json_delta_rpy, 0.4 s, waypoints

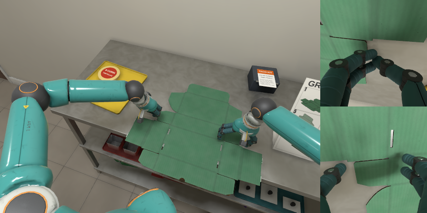R 536 -158 891, 5 12 -99, -1 99 12, 90, tips 0 -54 146, 12 53 147, -12 53 147. L 552 191 893, 37 -15 -92, 4 99 -15, 0, tips 0 6 144, 12 -3 146, -12 -2 146. Base. Camera 45 -21 1633, 58 21 -79, 34 -94 0

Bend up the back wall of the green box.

{"right": {"position": {"x": -29.1, "y": 21.3, "z": 20.0}, "rotation": {"roll": 0.1, "pitch": 0.1, "yaw": 0.0}, "grip": 0.72, "thumb": {"thumb_x": 0.0, "thumb_y": 0.3, "thumb_z": 0.5}, "index": {"index_x": 0.0, "index_y": -0.3, "index_z": -0.2}, "middle": {"middle_x": 0.0, "middle_y": -0.3, "middle_z": -0.2}}, "left": {"position": {"x": 16.4, "y": 1.8, "z": 8.0}, "rotation": {"roll": -15.9, "pitch": 13.2, "yaw": 14.3}, "thumb": {"thumb_x": 0.0, "thumb_y": -0.1, "thumb_z": -0.7}, "index": {"index_x": 0.0, "index_y": 1.1, "index_z": 0.0}, "middle": {"middle_x": 0.0, "middle_y": 0.5, "middle_z": -0.2}}, "base": {"forward": -0.2, "left": 0.2, "turn_left": 0.0}}
